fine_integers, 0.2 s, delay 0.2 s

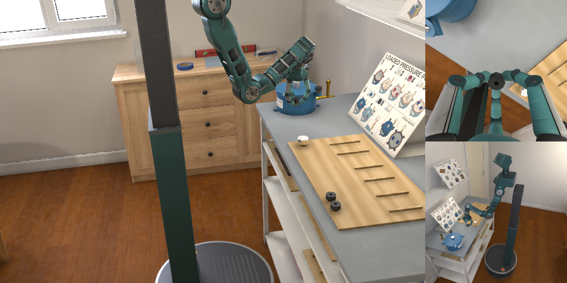R 410 154 130, 0 -1 -100, 15 -99 1, 25, tips 0 -20 152, 18 11 152, -17 10 152. Base. Camera -83 -1428 782, 8 89 -45, 99 -13 -8
40963,15354,13040,31231,2432,-26,2467,0,-2047,15165,1850,1068,15174,-1738,1004,15153,0,0,0

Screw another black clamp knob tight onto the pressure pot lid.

40806,25614,14267,30557,7305,-77,969,0,-657,14595,2,-2,14214,72,-45,14212,2,0,4
